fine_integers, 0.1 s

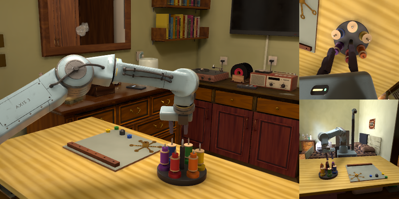R 755 -190 157, 31 19 -93, 55 -84 1, 37. Base. Camera -86 -806 527, 71 66 -25, 68 -73 1
75524,-18987,15681,-28733,-8557,-5446,3654,0,0,0

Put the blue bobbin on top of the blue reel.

76857,-13984,14172,-28725,-8276,-5727,3655,1,-1,-1
